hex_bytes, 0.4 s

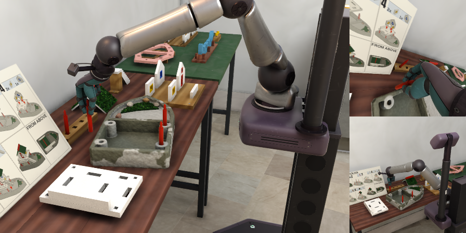R -260 478 1050, 0 100 0, -70 0 71, 6, tips 15 35 124, 24 56 125, 6 57 125, -10 43 56, -22 42 51. Camera 635, 0 43 90, 100 -1 0

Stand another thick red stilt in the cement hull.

7CC67284F800800800FFF800800800800800800800800800800800800800800800
